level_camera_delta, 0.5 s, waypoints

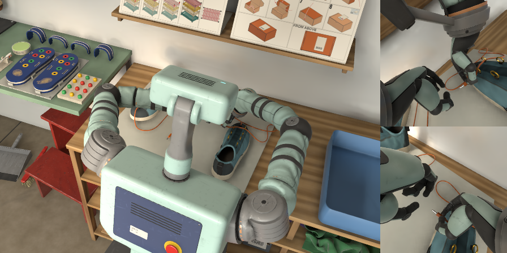R 187 1047 1083, -43 88 -22, 33 37 87, 0, tips 15 32 90, 16 46 92, 5 38 53. L 139 1020 1102, 24 96 11, -41 20 -89, 6, tips 15 -26 90, 15 -53 92, 5 -36 62. Base. Camera 1123, 4 70 72, 100 -5 0

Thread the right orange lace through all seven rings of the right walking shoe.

R475458502514503519500t502515491i504485490m500500500 L478481502480500492501t500500500i500500500m500500500 B500500500
